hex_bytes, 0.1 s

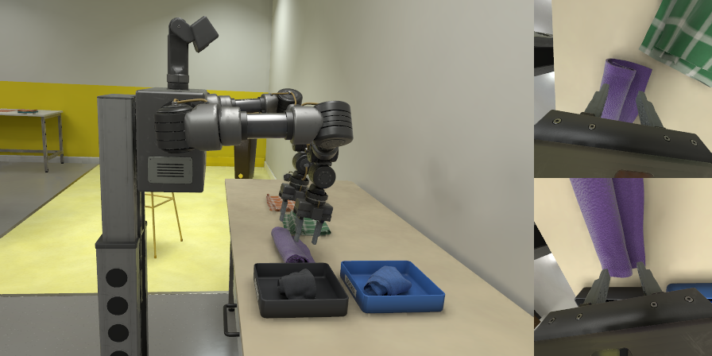R 144 479 1286, -17 98 -4, 97 18 19, 48. L 104 480 1482, -18 98 -3, 96 18 19, 49. Base. Camera 1385, 1 22 98, 100 -5 0

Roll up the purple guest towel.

80A7BF80873D8038048927F97BE8027377E57FF8ED800800800
